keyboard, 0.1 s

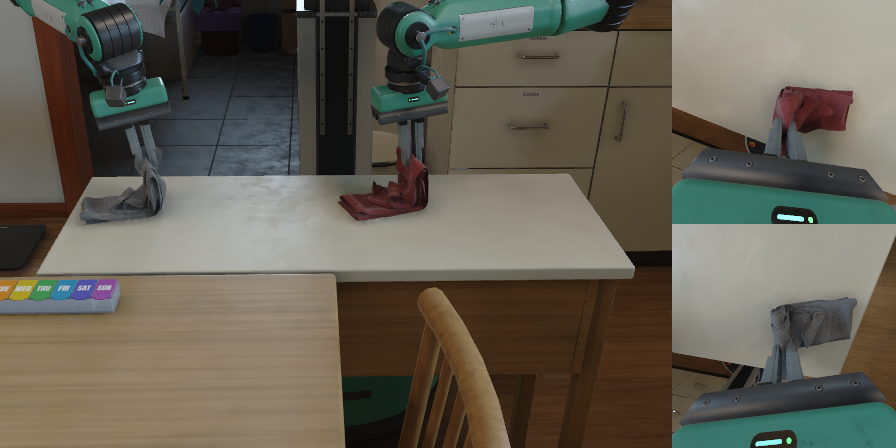R -299 499 1129, 13 99 5, -94 14 -30, 8. L 126 500 1149, 10 100 2, -97 10 -24, 8. Base. Camera 1377, 0 48 88, 100 -1 0

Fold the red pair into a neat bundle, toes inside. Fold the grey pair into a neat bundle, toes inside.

R> a15 f3 s9 i1 q2 l2 x1 L> a16 f3 s8 q1 l2 x1
